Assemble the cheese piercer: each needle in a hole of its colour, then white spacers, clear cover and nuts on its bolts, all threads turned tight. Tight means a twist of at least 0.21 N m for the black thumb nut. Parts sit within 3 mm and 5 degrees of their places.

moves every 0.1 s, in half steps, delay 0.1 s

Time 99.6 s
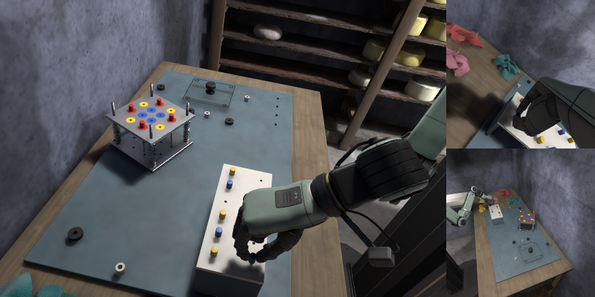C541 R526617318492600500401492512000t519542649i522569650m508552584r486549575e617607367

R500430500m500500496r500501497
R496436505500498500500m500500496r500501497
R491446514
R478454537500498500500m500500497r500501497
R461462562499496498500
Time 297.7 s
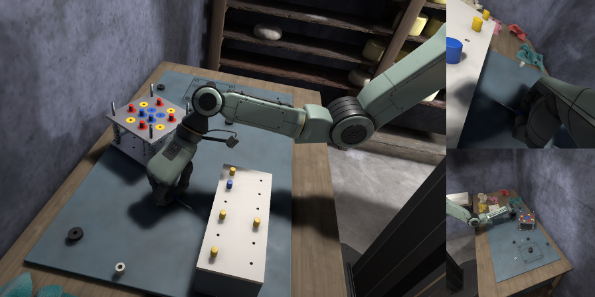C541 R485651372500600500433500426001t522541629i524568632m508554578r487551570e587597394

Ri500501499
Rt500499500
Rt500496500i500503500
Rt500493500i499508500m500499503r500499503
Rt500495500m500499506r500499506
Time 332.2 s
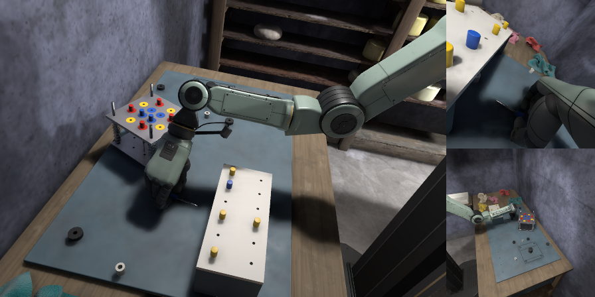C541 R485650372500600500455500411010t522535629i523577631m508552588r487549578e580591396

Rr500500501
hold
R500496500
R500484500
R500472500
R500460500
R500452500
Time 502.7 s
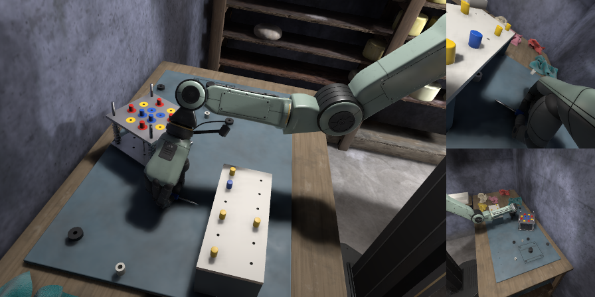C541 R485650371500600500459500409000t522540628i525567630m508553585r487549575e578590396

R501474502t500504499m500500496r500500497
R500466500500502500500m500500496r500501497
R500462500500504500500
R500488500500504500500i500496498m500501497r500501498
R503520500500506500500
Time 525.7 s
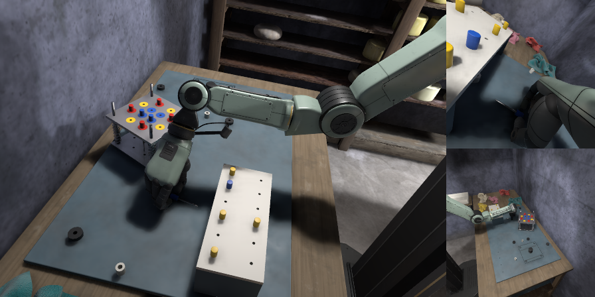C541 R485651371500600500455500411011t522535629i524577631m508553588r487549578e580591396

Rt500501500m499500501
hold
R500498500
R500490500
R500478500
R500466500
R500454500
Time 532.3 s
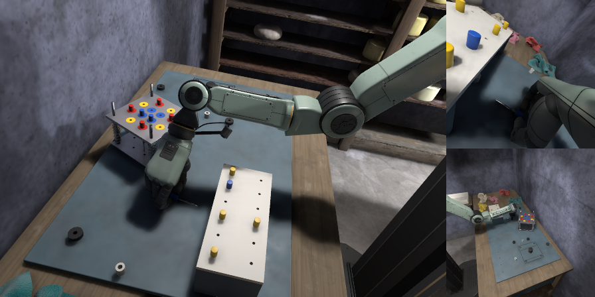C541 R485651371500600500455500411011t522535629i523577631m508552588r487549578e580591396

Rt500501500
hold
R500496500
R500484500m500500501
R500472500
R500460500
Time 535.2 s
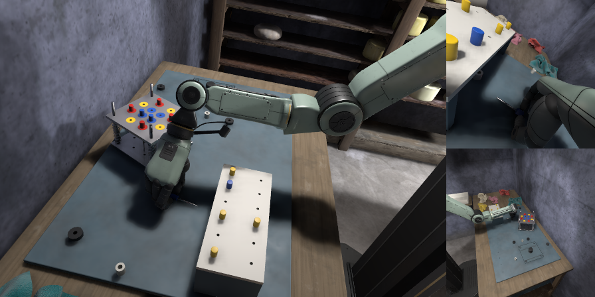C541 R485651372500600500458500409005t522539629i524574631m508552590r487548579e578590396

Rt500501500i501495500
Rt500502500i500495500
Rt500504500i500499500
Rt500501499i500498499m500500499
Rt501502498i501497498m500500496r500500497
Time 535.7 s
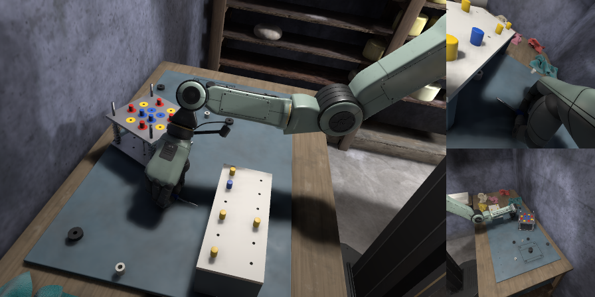C541 R485651372500600500458500409001t522541629i524569631m508552590r487548579e578590396

R500500500r500500496
R500490500t501504498i501495498m500500496
R500480500m500500496r500500496
R502476499m500500496
R502474499m500500496r500500497
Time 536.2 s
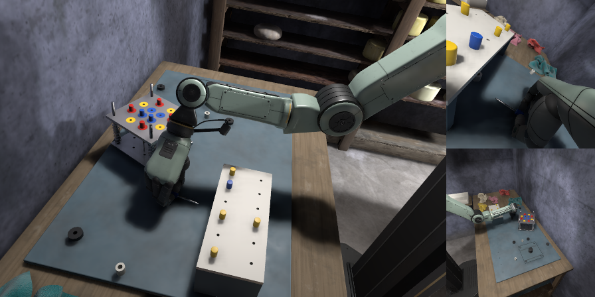C541 R485649372500600500458500409000t522541628i525567631m508553584r487548575e579590396

R500466500m500500496r500501497
R500462500499502498500
R499488498500506500500
R500520497500506500500m500501499r499502499
R500534497
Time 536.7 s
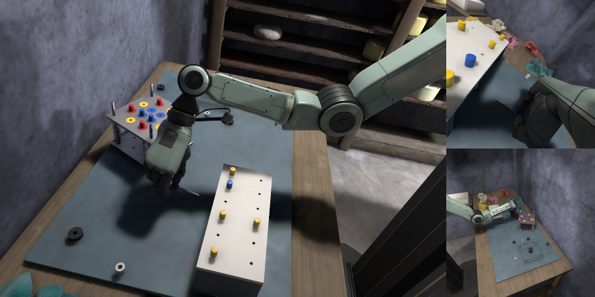C541 R485642372500600500456500410000t522541628i525567631m508553579r487549571e579591396

R500532500500502500500
R500526500
R500522500
R500512500
hold
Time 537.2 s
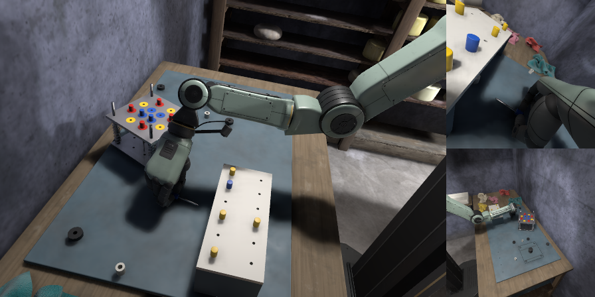C541 R485650371500600500455500411001t522541628i525567631m508554578r486551570e580591396

hold
hold
Rt500502499i500498499
Rt501500500i500499500
Rt500499500i500501500
hold
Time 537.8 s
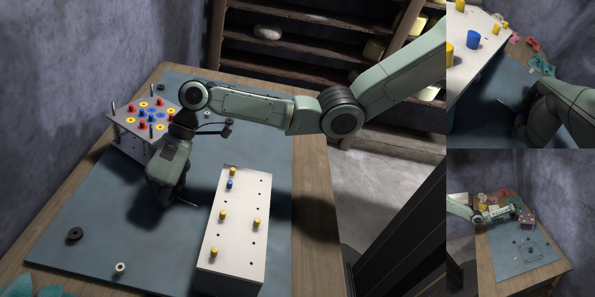C541 R485651371500600500455500411001t523540629i525568631m508554578r486551570e580591396

Rt500499500i500501500
Rt500499500i500501500
Rt500495500i500505500m500500501
Rt500495500i499508499m500499505r500498505
Rt500497500m500499508r501498507
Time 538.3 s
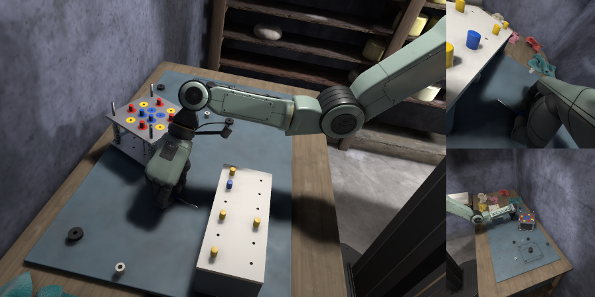C541 R485651371500600500455500411007t522536629i525572631m508554579r486551570e580591396

Rt500501500m500500507r501498507
Rt500501500m500500505r500499505
Rm500500503
Rm500500502
hold
hold
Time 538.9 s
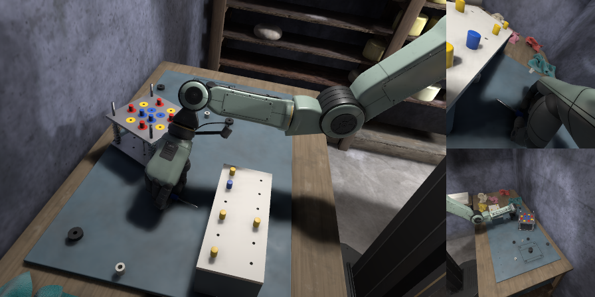C541 R485651371500600500455500411010t522536629i524577630m508553589r486548579e580591396

Rm500500501
R500492500
R500478500
R500464500
R500454500
R500454500
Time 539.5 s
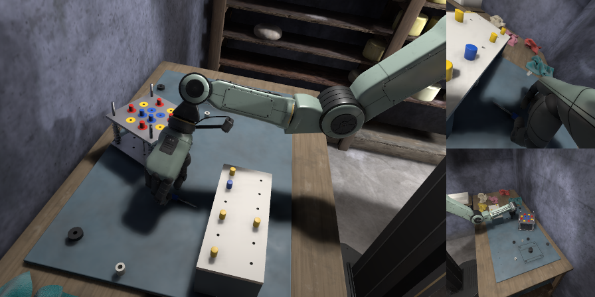C541 R485645371500600500455500411010t522536629i524577630m508553590r486548579e580591396

R500460500
R500472500
hold
hold
hold
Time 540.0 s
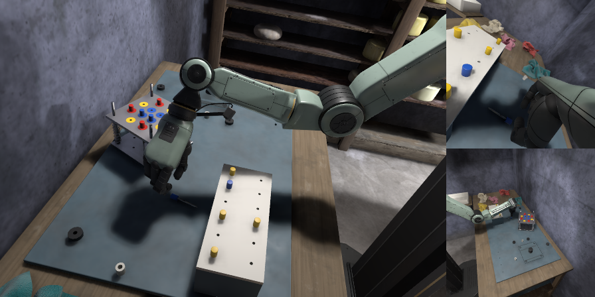C541 R485637371500600500455500411010t522536629i524577630m508553590r486548579e579591396

hold
R501514502t500499500i500501500
R501530502
R501540502500498500500
R498542501
R498538501
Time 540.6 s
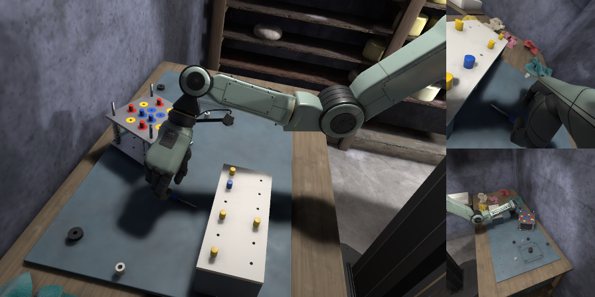C541 R485643372500600500455500411011t522535629i524578630m508553590r486548579e579591396

R500532500
R502522499
R502516499
R500508500
hold
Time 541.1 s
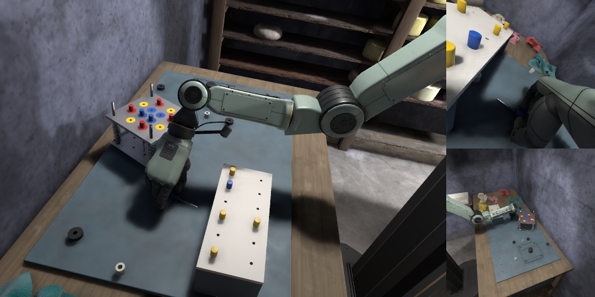C541 R485651372500600500456500410011t522535629i524578630m508553590r486548579e579591396

hold
R500500500
Rt500502500i500499500
Rt500505500i500495500
hold
Ri500495500
Ri500495500
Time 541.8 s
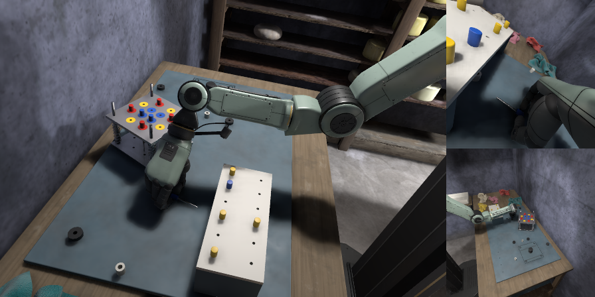C541 R485651372500600500456500410005t522539629i524574630m508553590r486548579e579591396

Rt500501500i501495500
Rt500501500i501495500
Rt500503500i501495500
Rt500500499i500499499
Rt500503498i500498498m500500497r500501498
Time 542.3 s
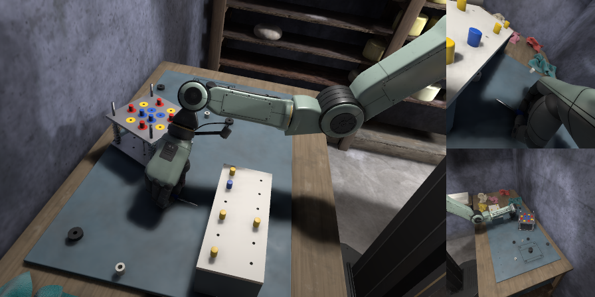C541 R485651372500600500455500410001t522540629i525568631m508553590r486548579e579591396

Rm500499496r500500496
R500490500t501504499i501497499
R500480500m500500496r500500497
R500474500m500500496r500500497
R500474500i500496499m500500496r500501497
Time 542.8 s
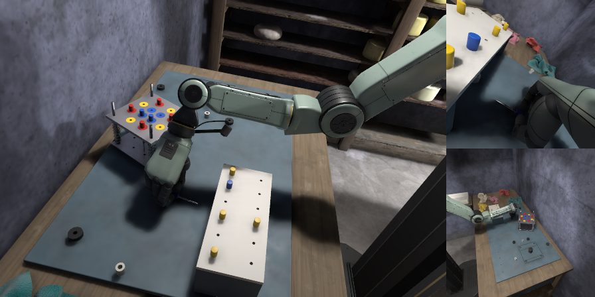C541 R485649372500600500455500410000t522541628i525568630m508552585r486548575e580591396

R500466500t500504499m500500496r500501497
R500464500
R500490500i501496498m500501497r500501498
R500520497
R500532497499502498500
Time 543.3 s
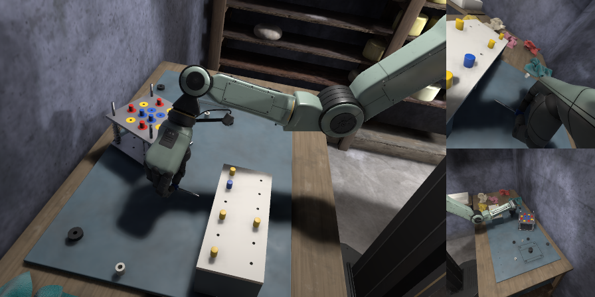C541 R485642372500600500455500410000t522541629i525567631m508553579r486550571e579591396

R500530500
R501528502
R500524500
R500512500
hold
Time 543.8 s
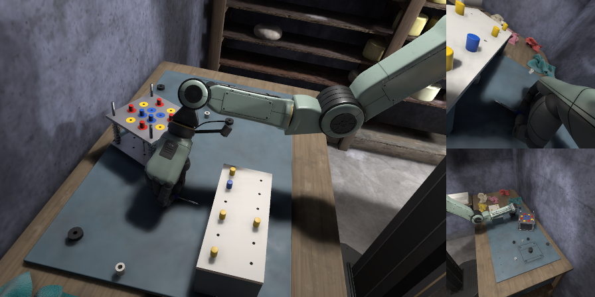C541 R485650371501600500455500411000t522541629i525567631m508553578r486550570e579591396

hold
Rt501503499i500497498r500501499
Rt500501500i500499500r500500499
Rt500499500i500501500r500499500
Rr500499501
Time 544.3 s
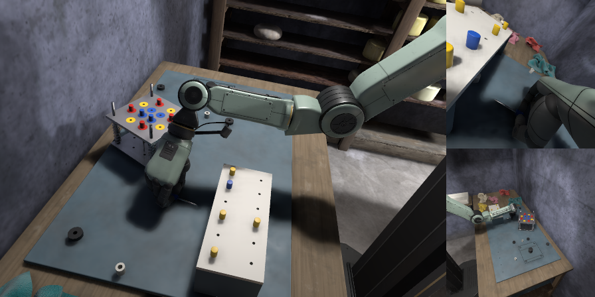C541 R485651372500600500455500411000t522541629i525568631m508553578r486551569e580591396

Rt500499500i500501500
Rt500499500i500501500
Rt500497500i500503500
Rt500494500i499508500m500499503r500500503
Ri499507499m500499507r500499506
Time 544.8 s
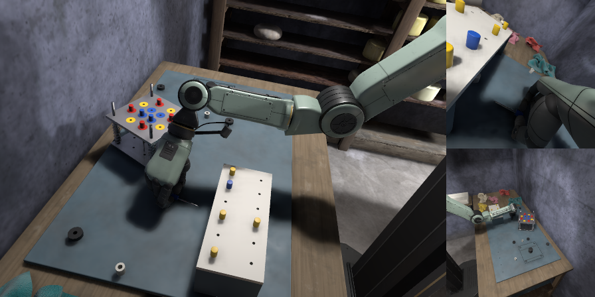C541 R485651371500600500455500411005t522538629i525571631m508553578r486550570e580591396

Rt500498499m500500507r500499506
Rt501501500m499500507r500499505
Rr500500503
Rm500500503r500500502
hold
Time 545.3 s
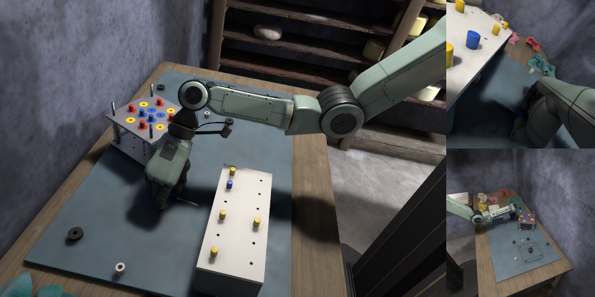C541 R485651371500600500455500411010t523536629i524577630m508552589r486549579e580591396

Rr500500501
hold
R500496500m500500501
R500484500
R500472500
R500460500
R500452500
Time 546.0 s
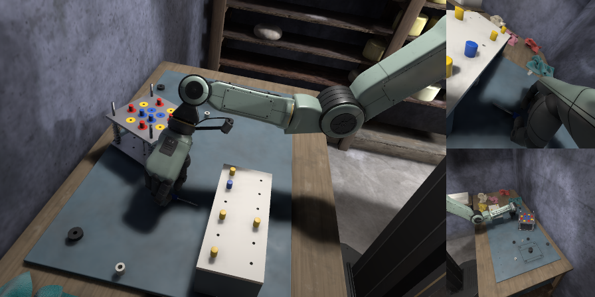C541 R485646371500600500455500411010t523536629i524577630m508552590r486549579e580591396

R500456500
R500466500
R500480500
hold
hold
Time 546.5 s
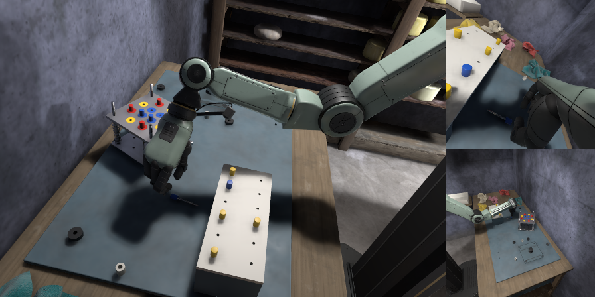C541 R485637371500600500455500411009t523536629i524577630m508552590r486549579e579591396

R500516500500496500500t500499500i500501500
R501532502500492500500
R501540502500490500500
R500542503500490500500
R500538500
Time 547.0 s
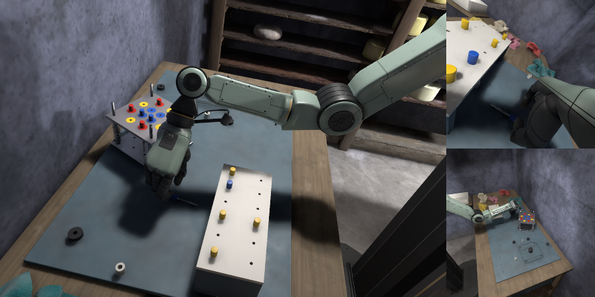C541 R485644372501600500460500408011t523535629i524578630m508552590r486549579e578590396

R500530500
R500522500
R500516500
R500510500
hold
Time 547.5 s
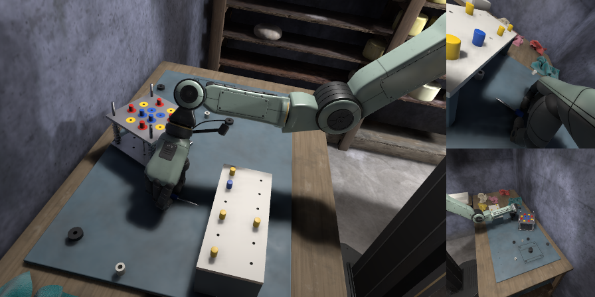C541 R485651372501600500461500408011t523535629i524578630m508552590r486549579e577589396

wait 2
Rt500504499i500497500
Rt500505499i500495500
Ri500495500
Rt500502500i501495500
Ri501495500
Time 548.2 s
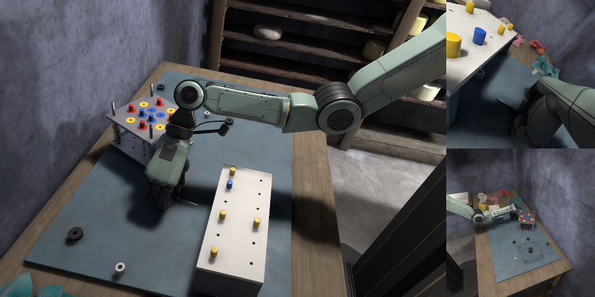C541 R485651372501600500461500408004t523539628i524574631m508552590r486549579e577589396

Rt500501500i501495500
Rt499502500i500495500
Rt500499500i499500500
Rt500501499i500499499m500500499r500500499
Rt501503498i501497498m500499496r500500496
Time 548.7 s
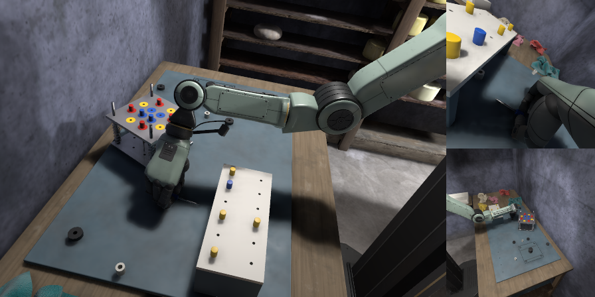C541 R485651372501600500461500408001t522540629i524568631m508552590r486549579e577589396

R500494500
R500486500t500504499i500496498m500500496r500500496
R500480500i500497499m500500496r500500497
R500480500m500500496r500500497
R500474500m500500496r500501497
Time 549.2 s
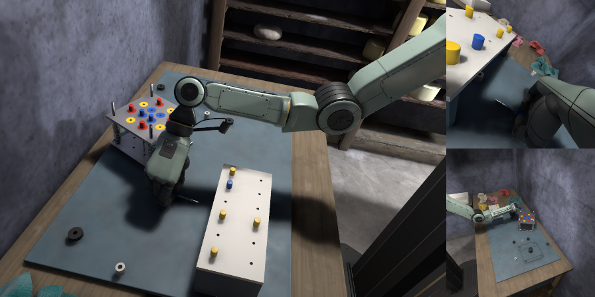C541 R485649372501600500461500408000t522541628i525568630m508552584r486549574e577589396

R500468500500502500500i501496498m500500497r500501497
R500470500500504500500
R502480499500506500500m500501498r500501498
R500498497500508500500
R499524498500508500500
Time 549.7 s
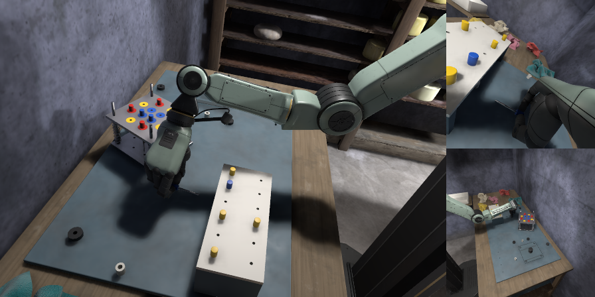C541 R485641372500600500459500409000t522541628i525568631m508552579r486550570e578590396

R499536498500506500500
R500532500
R500522500
R501520502
R500514500
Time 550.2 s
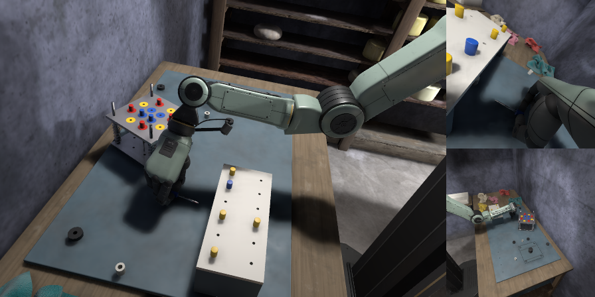C541 R485649371500600500455500411000t522541628i525568631m508553579r486551569e580591396

R500506500
hold
hold
Rt500502499i500498499
R500500500t499500500i500499500
Rt500499500i500501500
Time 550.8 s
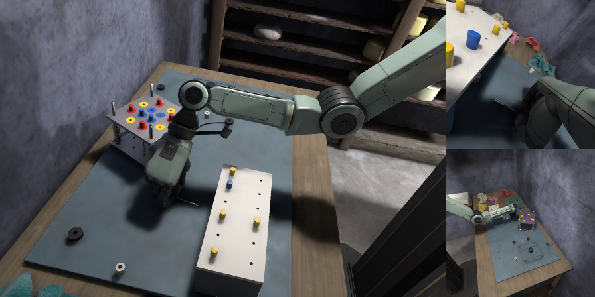C541 R485650371500600500455500411000t522541628i525568631m508553579r486551569e580591396

hold
Rt501499500i500501500
Rt500498500i500502500
Rt500495500i499505500m500500501r500500501
Rt500495500i499508499m500499505r500499505
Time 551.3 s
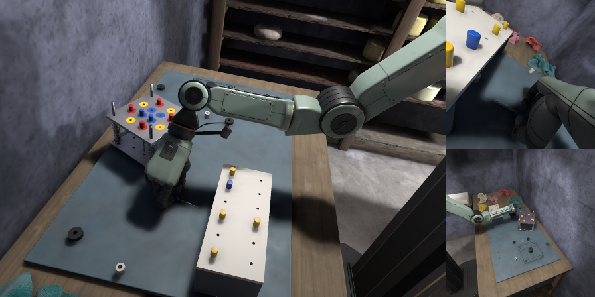C541 R485651371500600500455500411003t522539628i525569631m508553579r486551569e580591396

Rt500497500m500500507r500499507
Rt500500501m500500507r500499506
Rm500500505r500499505
Rm500500504
hold
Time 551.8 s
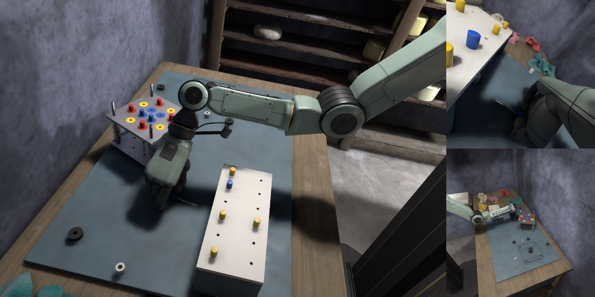C541 R485651371500600500455500411010t522535629i524577630m508552587r486549577e580591396

Rr500500501
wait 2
R500492500
R500478500
R500464500
R500454500
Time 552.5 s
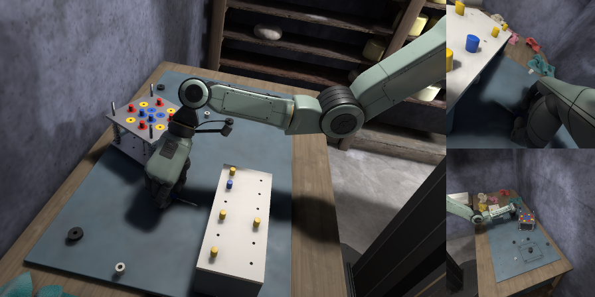C541 R485648371500600500455500411010t522536629i524577630m508552589r486549579e580591396

R500454500
R500460500
R500472500
hold
hold
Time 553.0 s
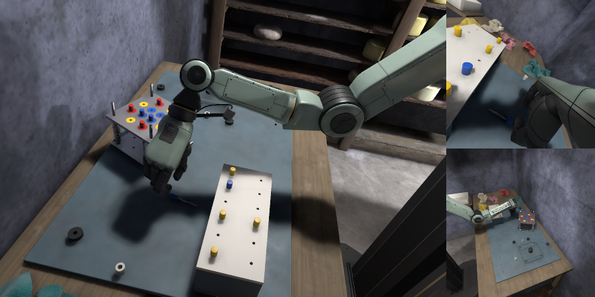C541 R485637371500600500455500411010t522536629i524577630m508552589r486549579e579591396

hold
hold
R501514502500496500500t501499499i500501500
R501530502500492500500
R498540501500492500500t500499500
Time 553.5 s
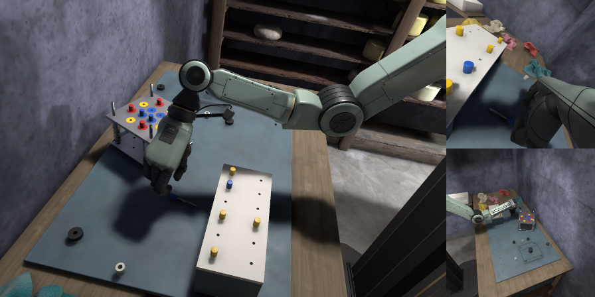C541 R485639372500600500457500410011t522535629i524578630m508552589r486549579e579591396

R497542500500492500500
R498538501
R500530500
R500522500
R500518500
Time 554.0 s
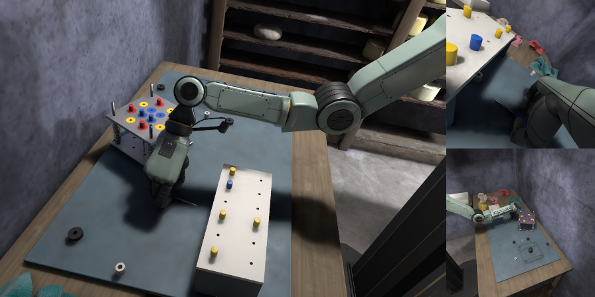C541 R485650372501600500461500408011t522535629i524578630m508552589r486549579e577589396

hold
hold
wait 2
Rt500504500i500497501
Rt500505500i500496501
Ri500495500
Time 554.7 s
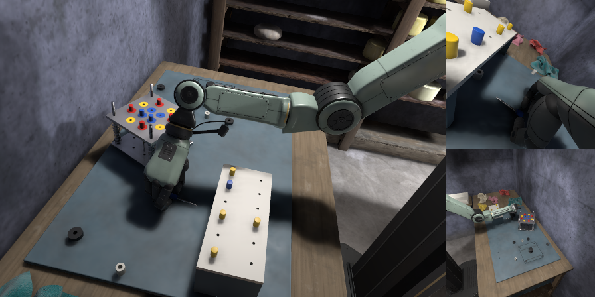C541 R485651372500600500461500408010t522536629i524578630m508552589r486549579e577589396

Ri501494500
Ri501495500
Rt500501500i501495500
Rt500502500i500495500
Rt500504500i500497500
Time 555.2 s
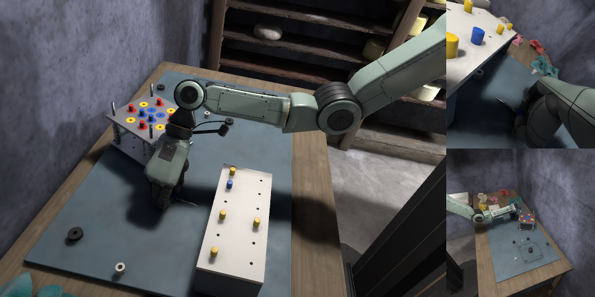C541 R485651372500600500461500408002t522540629i525570631m508552589r486549579e577589396

Rt500501499i500499499
Rt501503497i501497497m500500497r500500497
R500496500m500499496
R500488500t501504498i501496498m500500496r500500496
R500480500t500503499m500500496r500500497
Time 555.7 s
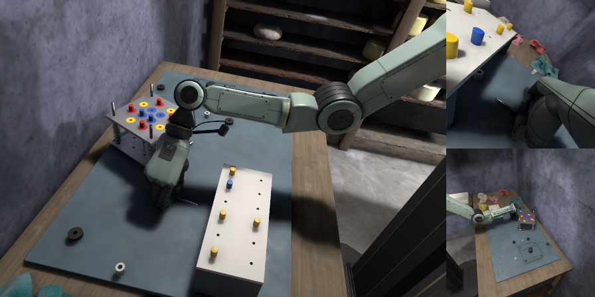C541 R485651372500600500461500408000t523541628i525568630m508552587r486549577e577589396

R502478499500498500500m500500496r500500497
R500474500m500500496r500501497
R500470500500502500500
R500470500500504500500m500501497r500501497
R502478499500508500500
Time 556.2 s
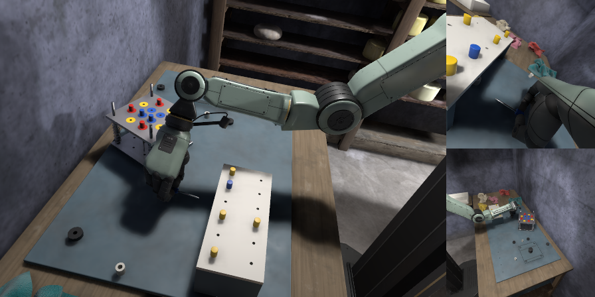C541 R485644372500600500461500408000t522541628i525568630m508552581r486549572e578590396

R502498499499508498500
R502526499499506498500m500501499r500501499
R502536499500504500500
R502530499
R500522500
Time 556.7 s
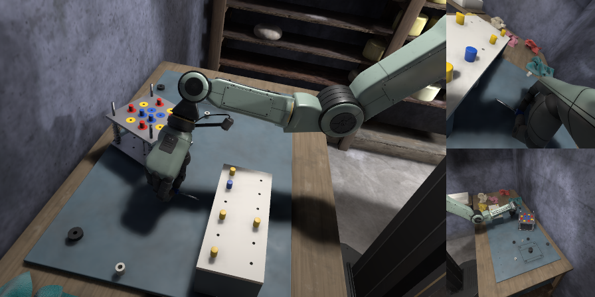C541 R485646371500600500455500411001t522541628i525568630m508554578r486551570e579591396

R500520500
R500514500
R500508500
hold
hold
